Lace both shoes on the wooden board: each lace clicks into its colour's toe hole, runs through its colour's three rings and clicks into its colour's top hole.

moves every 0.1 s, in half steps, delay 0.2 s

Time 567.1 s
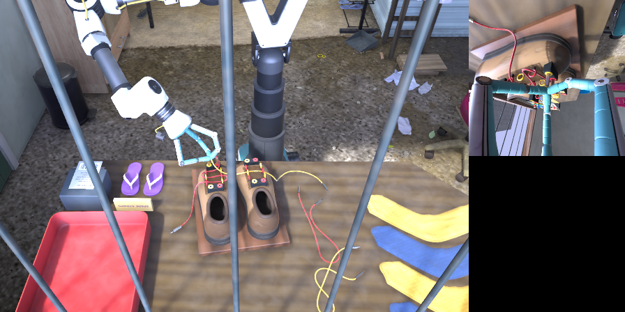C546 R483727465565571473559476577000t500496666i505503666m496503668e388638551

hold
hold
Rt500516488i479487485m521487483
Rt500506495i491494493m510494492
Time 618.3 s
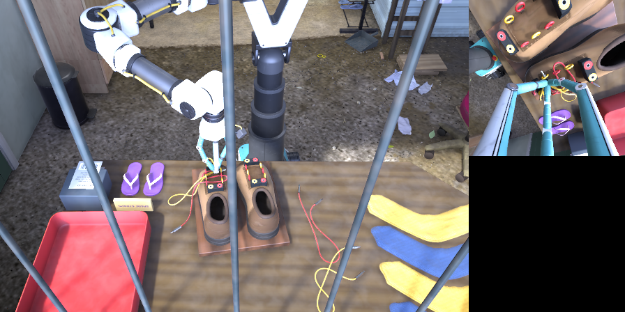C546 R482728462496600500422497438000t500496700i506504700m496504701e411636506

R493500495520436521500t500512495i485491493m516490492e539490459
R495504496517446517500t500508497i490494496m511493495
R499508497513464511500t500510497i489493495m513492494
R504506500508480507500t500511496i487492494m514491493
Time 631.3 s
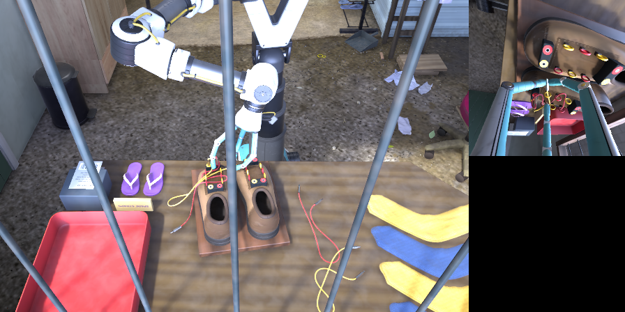C546 R496729466469592477489473404039t500492699i508505699m448530700e434634487

R520456486517524466500
R521452485518526464500
R528448487517526466500
R538446491518522470500e476492517
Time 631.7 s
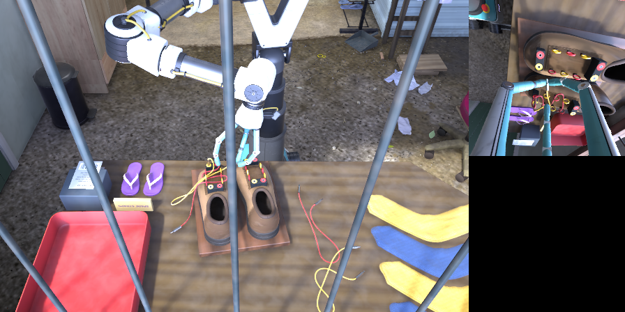C546 R500724465483598489474485405039t500492699i508505699m448530700e428633491

R548442497513518477500
R559438502509512482500
R568434507505510487500
R572432509502508490500
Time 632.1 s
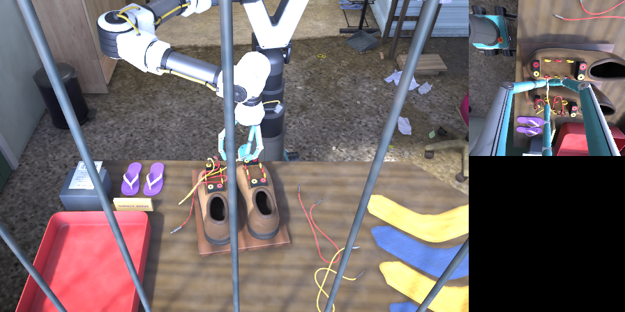C546 R508715464497600499462498408039t500492699i508505699m448530700e427631492

R575432512501506492500
R575432512500504494500
R575430512500504494500
R575430512501506492500
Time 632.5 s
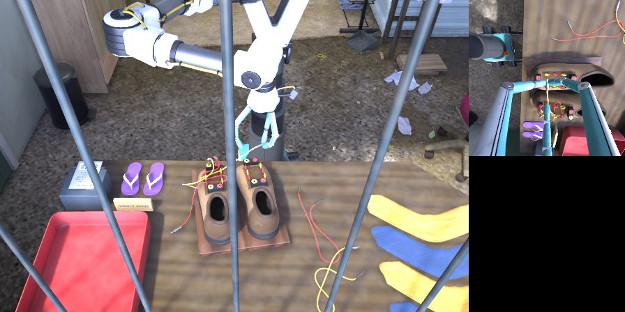C546 R520704465503600500458501409039t500492699i508505699m448530700e433628488

R575432512501506492500
R570436512501506492500e543468482
R558448510e531476486
R542462508500502496500e523482492
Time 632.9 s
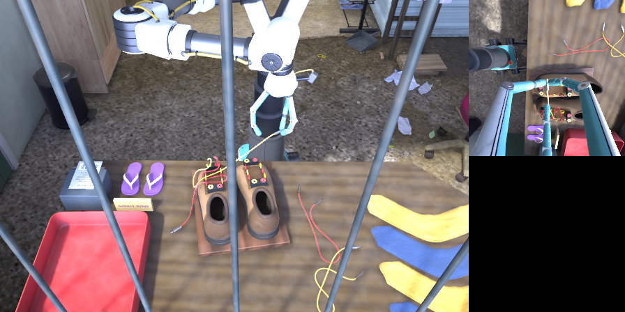C546 R533693467507600500455503411039t500492699i508505699m448530700e441623484

R523478507
hold
hold
hold
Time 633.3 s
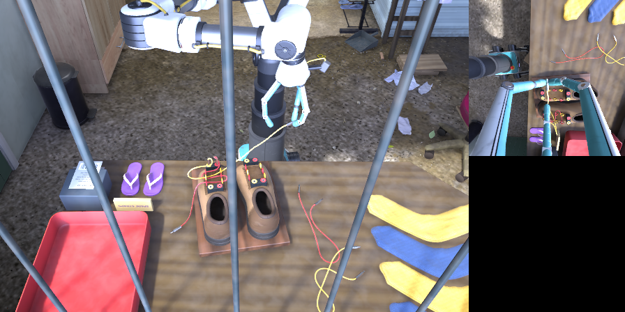C546 R538688468509600500455504411039t500492699i508505699m448530700e445620483

hold
hold
hold
hold
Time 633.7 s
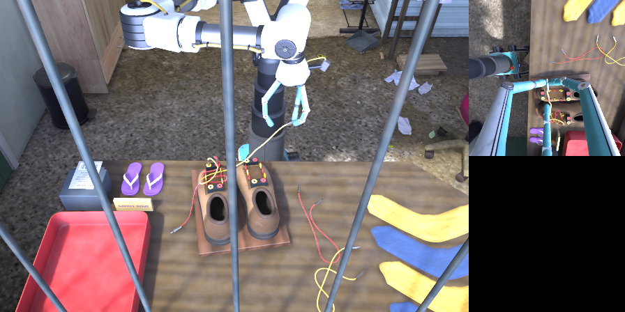C546 R538688468509600500455504411039t500492699i508505699m448530700e445620483

hold
hold
hold
R512490502
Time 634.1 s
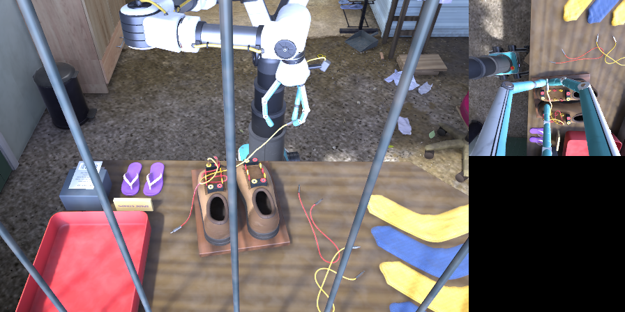C546 R538688468509600500455504411039t500492699i508505699m448530700e445620483

R524482505
R543466506
R558454510
R573444511
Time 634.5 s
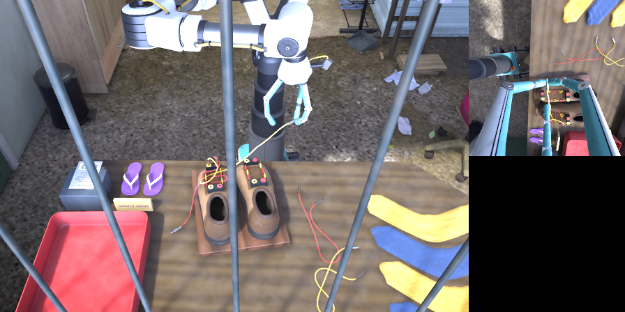C546 R541685468509600500455504411039t500492699i508505699m448530700e447619482

R579440513
R579438511
R575440512
R560452511
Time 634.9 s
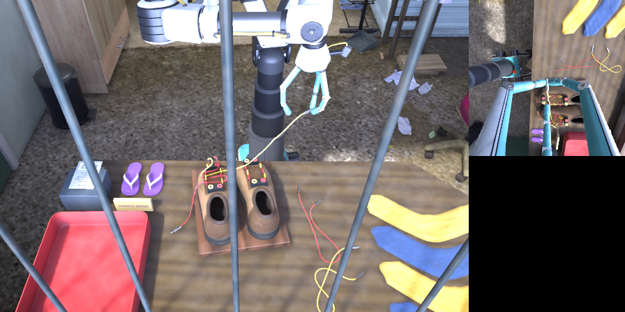C546 R553676470509600500455504411039t500492699i508505699m448530700e459614479

R544464508
R525480508
hold
hold
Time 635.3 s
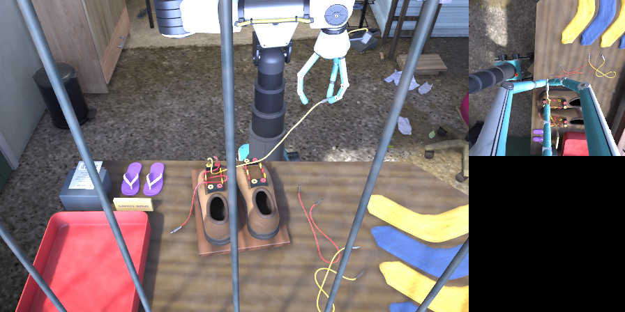C546 R561670471509600500455504411039t500492699i508505699m448530700e468610478

hold
hold
hold
hold
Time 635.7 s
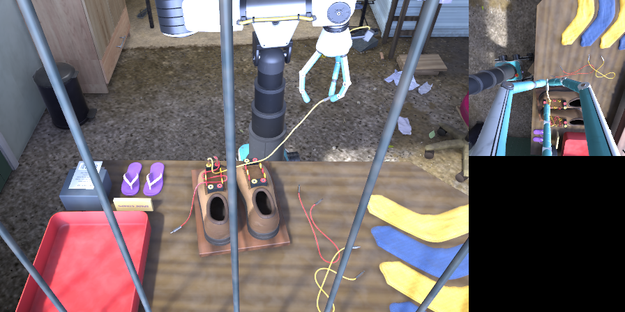C546 R561669471509600500455504411039t500492699i508505699m448530700e468610478

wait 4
R503490493500506500500
R504480480502514501500
R504462461504526500500
R502452445506534500500
R483446433507540498500e495474509
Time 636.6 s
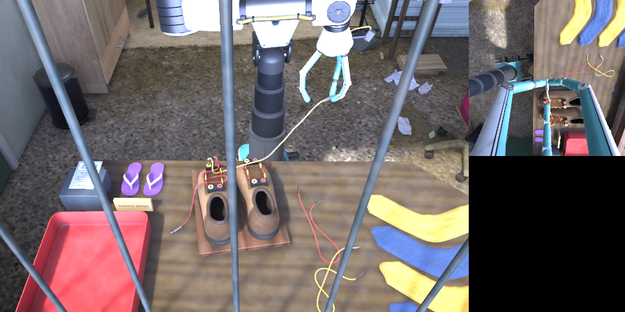C546 R562667468509600501449505414039t500492699i508505699m448530700e469609478

R457450428507542498500e474478511
R423454423506544500500e449486515
R399458422506544500500
R387462420506544500500
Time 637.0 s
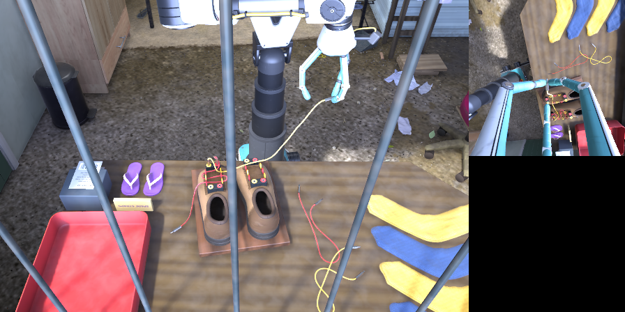C546 R556659456510599503430509429039t500492699i508505699m448530700e466605480

R385464421506544500500
R384464423506544500500
R383466427508544501500
R381474437508544501500
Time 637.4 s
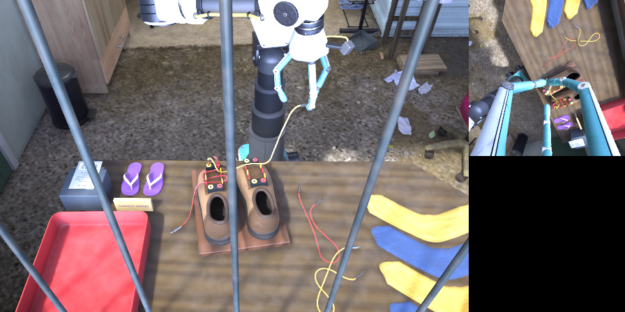C546 R537653442511599505414512450039t500492699i508505699m448530700e455605482

R379482447507544503500
R375492462507544503500
R371502478507544503500e430508531
R368514496507544503500e419514537
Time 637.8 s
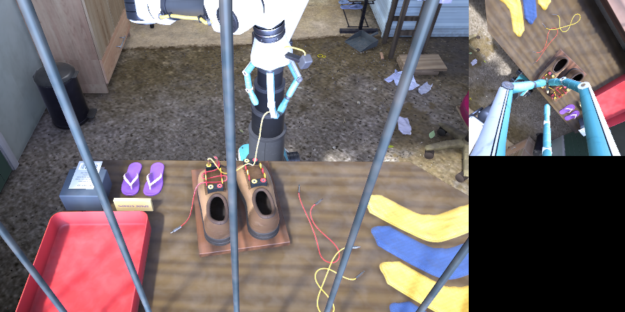C546 R517649432512599507404514474039t500492699i508505699m448530700e446606485

R365524510507544503500e412520543
R364532520507544503500e408526550
R362536524509544504500
R363536526509544504500
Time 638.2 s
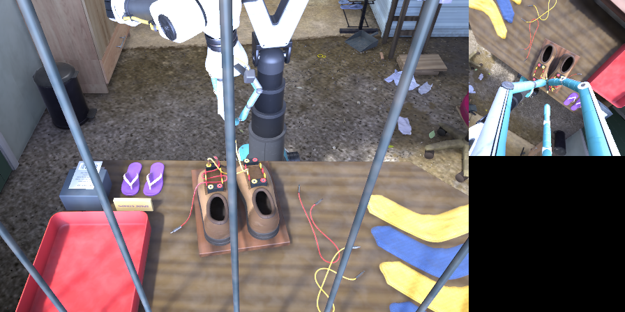C546 R494653431513599508401513500039t500492699i508505699m448530700e432608493

R363538528509542504500
R363538528509542504500
R363538528511544504500
R369540528511544504500
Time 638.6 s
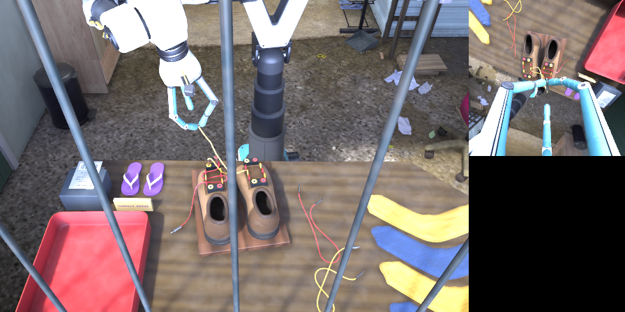C546 R470660435514599510404511525039t500492699i508505699m448530700e417614502

R380546528511544504500
R397558529509542504500
R418568528509542504500e461526545
R443584530511542504500
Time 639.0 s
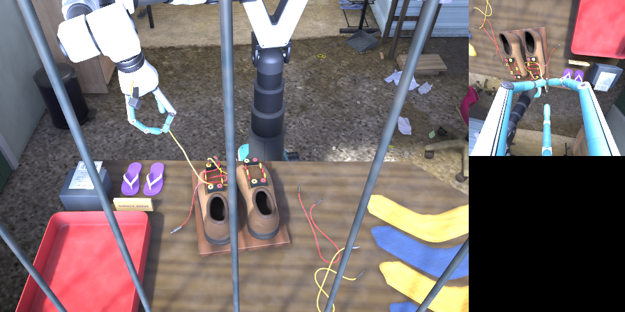C546 R449668439515598513413507549039t500492699i508505699m448530700e408619511

R469596531510544506500
R492612531510544506500
R511622532509544504500
R521628534509544504500
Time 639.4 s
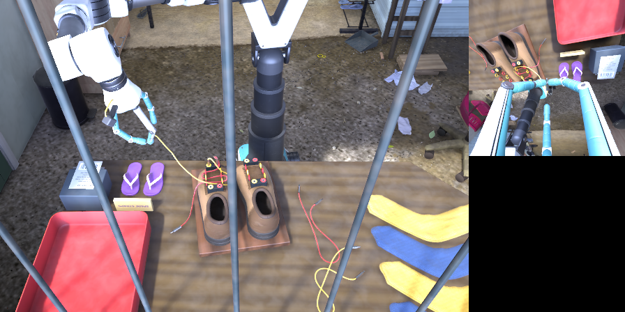C546 R441684444516598515428501570039t500492699i508505699m448530700e403624518

R526632534511544504500
R527632534510542506500
R530632533510542506500e497530503
R528630532509542505500
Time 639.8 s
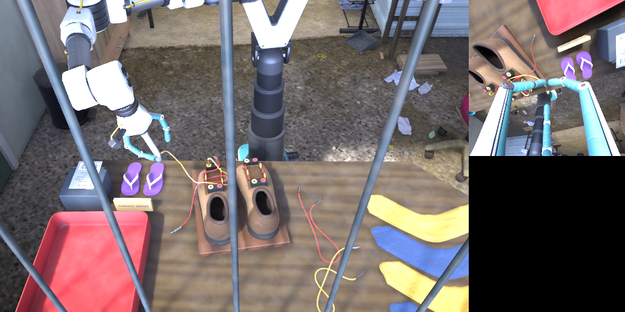C546 R445706449517597517448494585039t500492699i508505699m448530700e400631520

R526626532509538504500
R517608522507528505500
R510586513503518503500
R503568503
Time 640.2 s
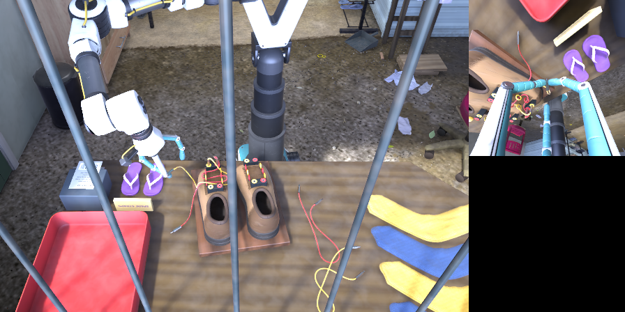C546 R449728454518597519468488594039t500492699i508505699m448530700e401636520

R499560502497502501500
R498556499497500501500
R498556499497500503500
R499554497
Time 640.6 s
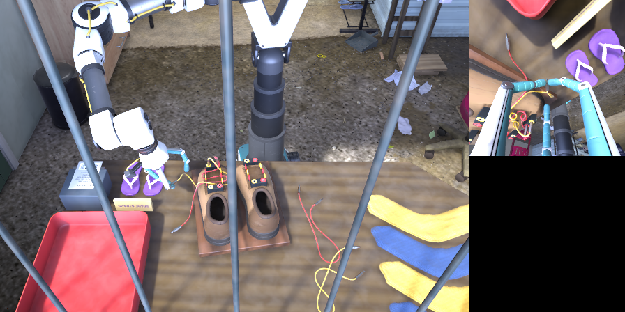C546 R449739454517597518472487595039t500492699i508505699m448530700e402639518

R498554499497500503500
R498548499
R498540499497500501500
hold
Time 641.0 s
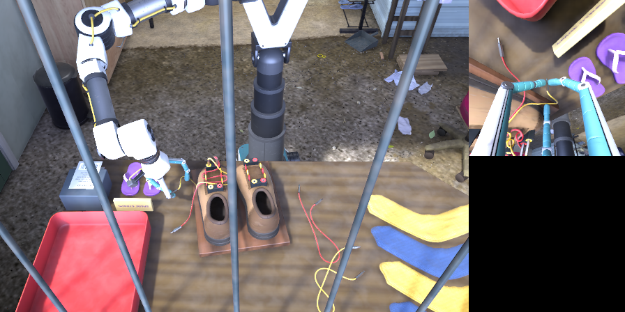C546 R448749453516597517472488595039t500492699i508505699m448530700e403642517

R499510502
hold
hold
hold
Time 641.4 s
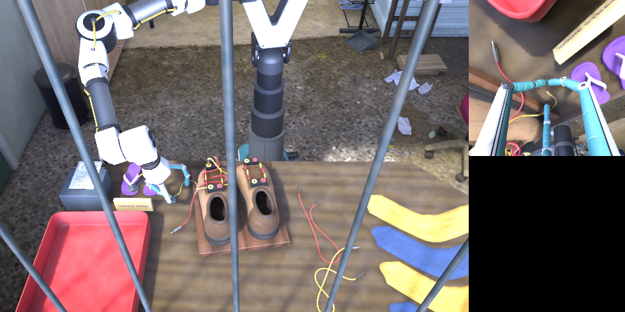C546 R448752453516597516472489595039t500492699i508505699m448530700e404644516

Rt500494500i505503500m512493500
Rt500490500i508505500m518490500
Rt500489500i511506500m516491501
Rt500495500i504503500m514492501
Rt500501501i499499501m513492501
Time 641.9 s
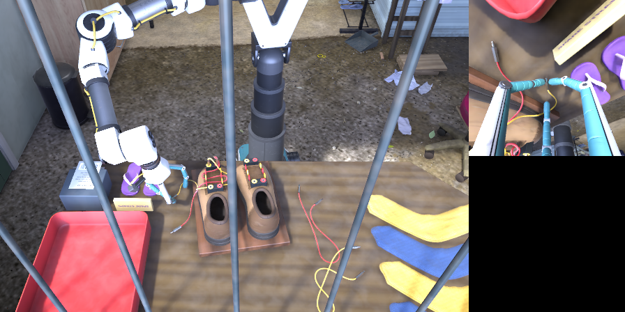C546 R448752453516597516472489595038t500484699i514508699m462522700e404644516

Rt500507501i493496501m514492500
Rt500509501i491495501m514492499
Rt500510500i490494501m510494499
Rt500507499i497498500
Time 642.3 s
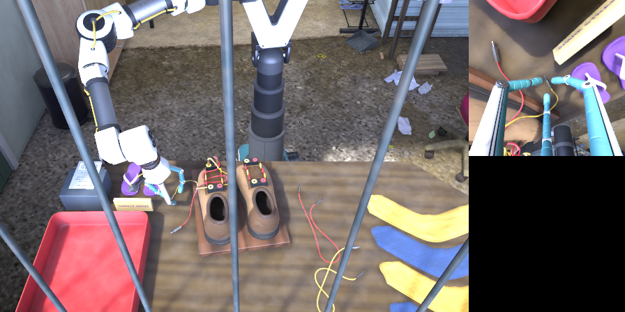C546 R448752453516597516472489595023t500486700i513507700m478513701e404644516

Rt500501499i502501499
Rt500495498i508503498
Rt500493497i509503498
Rt500492499i505502499
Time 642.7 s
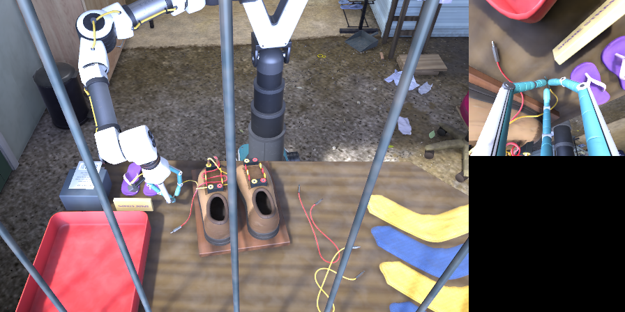C546 R448752453516597516472489595011t500492699i509506699m486508700e404644516

Rt500497501i500500501
R504490501t500499503i498500502m501499500
R504480501i498500501
R505474504496492500500t500501500i497499499m504498499
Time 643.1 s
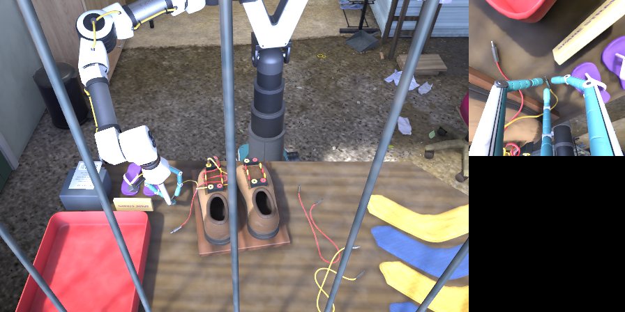C546 R448752453516597516472489595020t500484698i515508699m486508700e404644516

R505472508490478505500t500508497i489494496m511494496e491482512
R508478514482460508500t500501500i499499500m500501500
R512486518478444513500m496502501
R514494518475436514500i505503502
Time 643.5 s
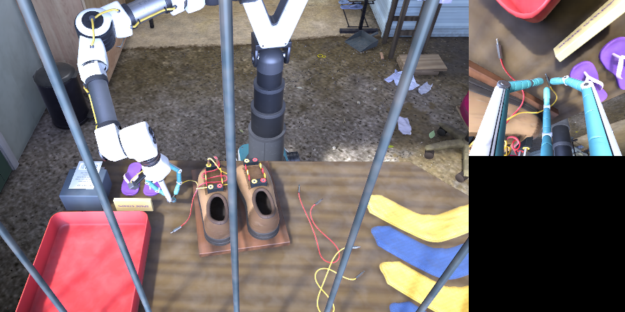C546 R448749453514598514466492594006t500489698i508505697m494504697e402641518

R515496517477436515500
R512498513482448512500
R507496509490468509500
R504498506
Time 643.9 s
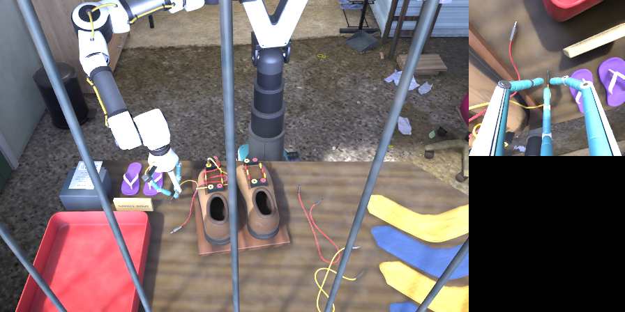C546 R449748455503600503436500576016t500486699i512507699m488507699e400639521

hold
hold
hold
R495508502500492500500
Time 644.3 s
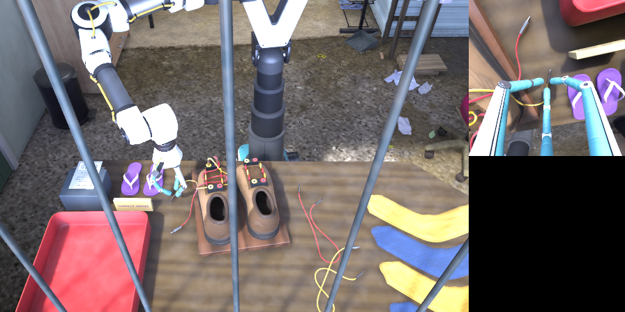C546 R449748456500600500428500570016t500486699i512507699m488507699e400639521

R490520505500484500500
R490526505500484500500
R496524505
R501514503
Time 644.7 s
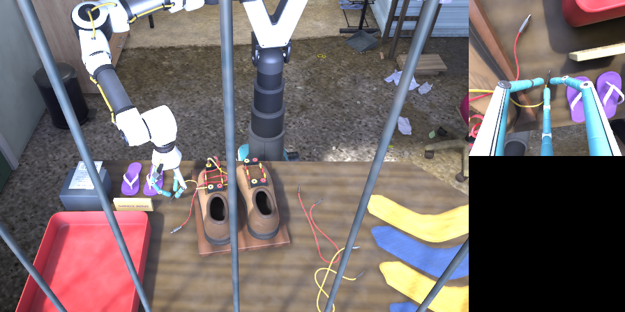C546 R448751456500600500424500565016t500486699i512507699m488507699e400640521

hold
hold
Rt500502500i498499500m502499500
Rt500505500i496498500m504498500
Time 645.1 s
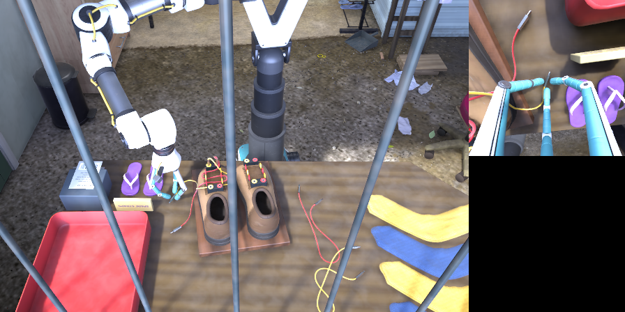C546 R448753456500600500423500564016t500486699i512507699m488507699e401641521

hold
Rt500505500i497498500m504498500
Rt500500501i497498500m504497500
Rt500499500i501500500
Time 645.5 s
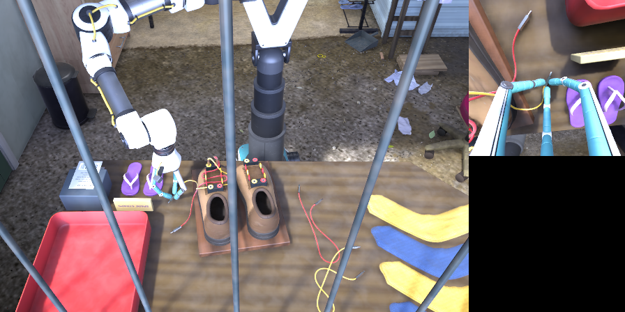C546 R448752456500600500423500564008t500490700i509506699m491506700e401641521

Rt500502500i499499500m501499500
Rt500507498i494496498m507496497
Rt500509497i491494496m509495496
Ri492495497
hold
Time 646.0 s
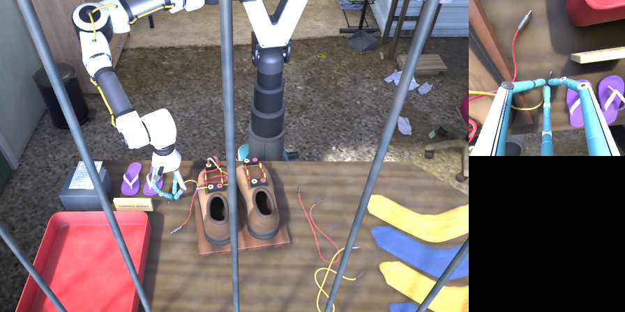C546 R448752456500600500423500564004t500491700i506505699m493505699e401641521

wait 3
R499498504
R499488504
R499476502
R501460503
R504454501t500506498i493495497m506496498
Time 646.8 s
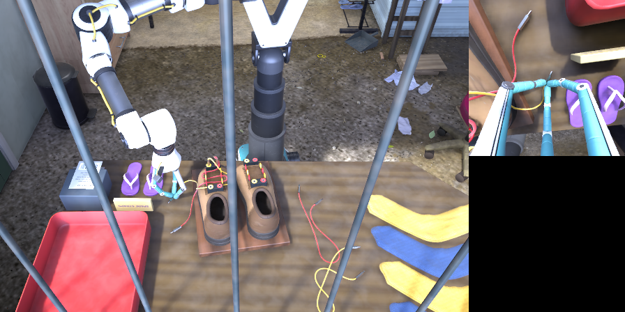C546 R448752456500600500423500564001t500492699i505504698m495504698e400640521

R504462501t500507498i492495496m508495497
Rt500497501i502501501m499500501
Rm501499501
R501496503
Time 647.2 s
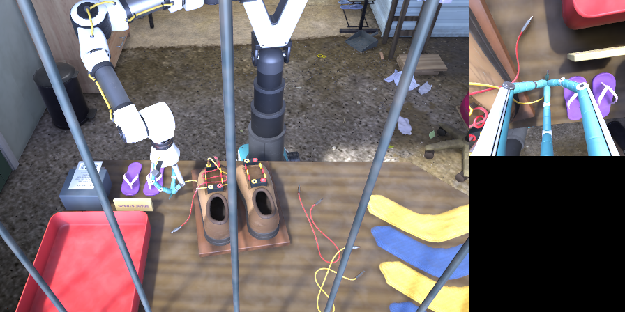C546 R448746456500600500423500564000t500494698i505504699m496503698e399639523

Rm503498500
Rt500504499i494496498m504497498
R501502503500496500500t500504500i495497500m502499500
R501508503500490500500t500504500
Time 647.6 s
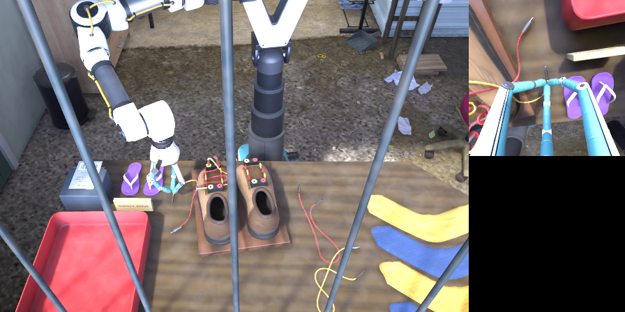C546 R448745456500600500423500564002t500491699i507504700m496502699e399639523

R501518503500480500500t500504500
R501526503498470499500t500504499i494497498m505497498e505506491
R503528503498470499500t500505498i492495497m508496497e505506491
R504518501498478499500t500505498e505504493
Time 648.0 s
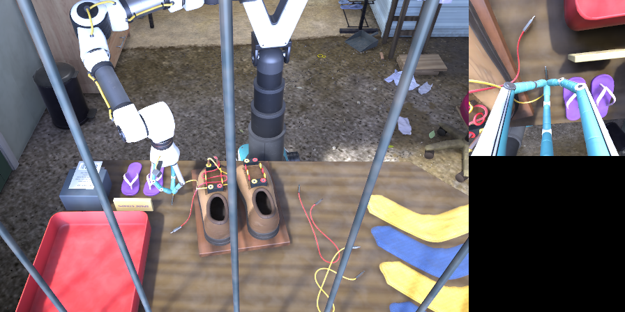C546 R447748456500600500419500558000t500494700i506503701m495503700e400639522

hold
Rm507496497
Ri493496497
hold
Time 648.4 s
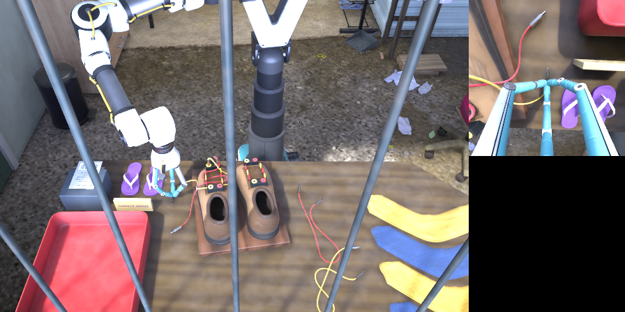C546 R448751456500600500412500548000t500494700i505503700m496503700e400639521

R501498503
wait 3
Ri494496497m506496497
Rt500497499i504502499m496502499
hold
Rt500496499
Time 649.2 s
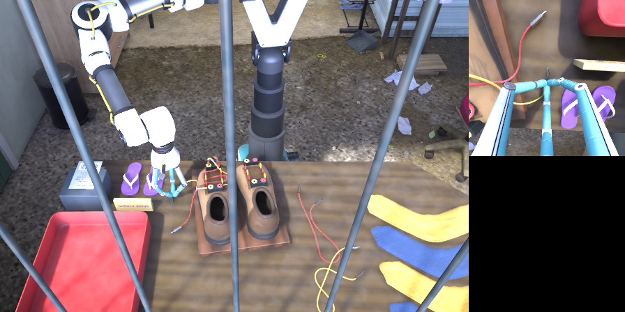C546 R448751456500600500412501548000t500493699i506503700m495503699e400640521

Rt500494500i505503500m495503500
Rt500494501i505503501m495503501
hold
Ri502501500
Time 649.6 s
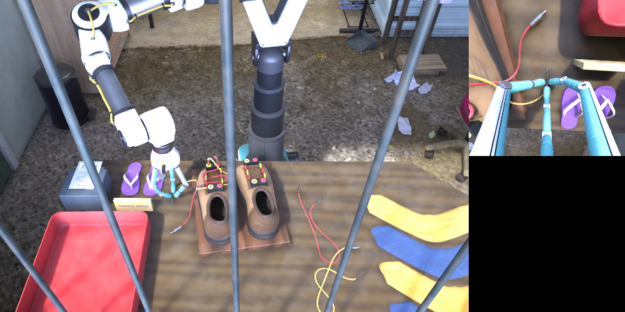C546 R448751456500600500412501548013t500486699i511506699m489506699e400640521

Rm499501500
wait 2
R501494498500480500500m501499500
R500490496500458500500i499500500
R500488494499436502500m501500500
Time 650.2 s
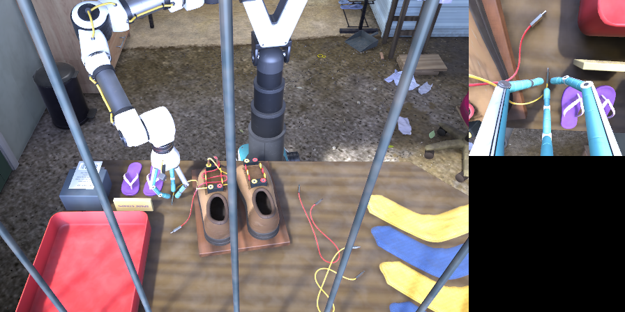C546 R448751456501600500411501546017t500485699i513508699m487508700e400640521

R498486493499426502500
R498486493499426502500
R498486493500434500500
R499490497500454500500
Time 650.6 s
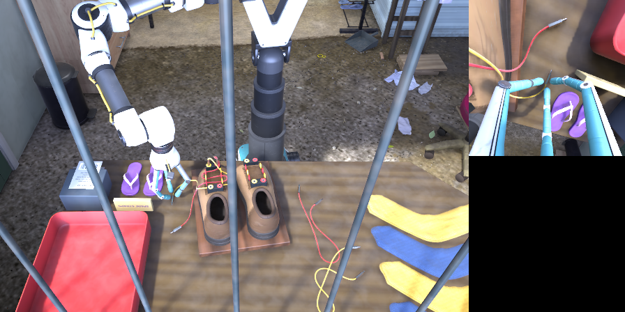C546 R447749454500600500400500509016t500485699i512507699m488507700e400639521

R500494500
hold
hold
hold
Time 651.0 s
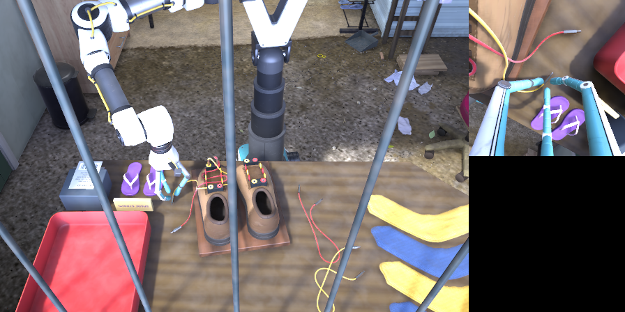C546 R447748454500600500401500489016t500485699i512507699m488507700e400639521

R501510503
R501520503500498500500
R501526503
R501524503
R501514503
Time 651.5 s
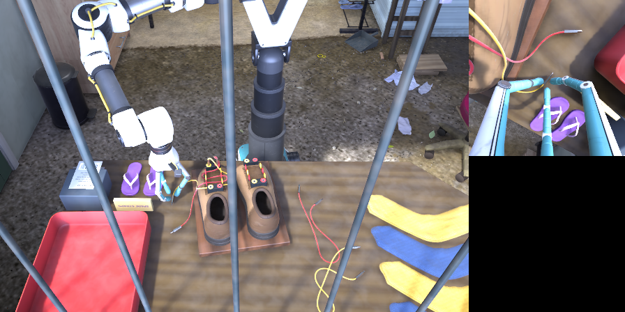C546 R447750454500600500401500488016t500485699i512507699m488507700e401640520

hold
Rt500501500
Rm499500500
hold
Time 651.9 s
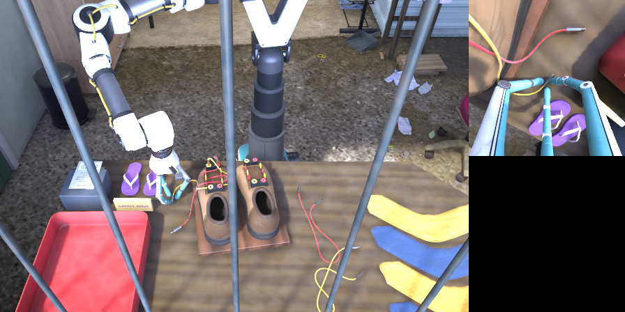C546 R447753454500600500401500488016t500485699i512508699m488507699e401641520

hold
Rt500505500i497497500m503498500
hold
Rt500505500i496497500m504498500
Rt500501500i496498500m504498500
Ri496497500m504498500
